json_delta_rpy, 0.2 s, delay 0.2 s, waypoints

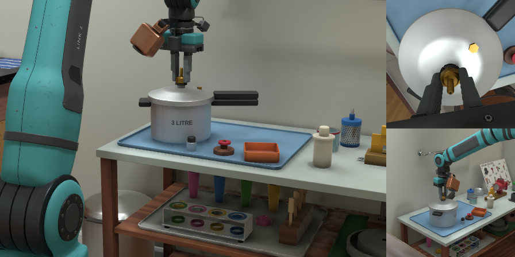R 764 -101 173, 0 0 -100, -35 -94 0, 25. Camera -851 -454 488, 95 19 -27, 20 -98 1

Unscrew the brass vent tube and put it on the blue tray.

{"arm": {"position": {"x": 0.7, "y": 0.0, "z": -0.3}, "rotation": {"roll": 0.0, "pitch": 0.0, "yaw": -0.2}, "grip": 0.32}}
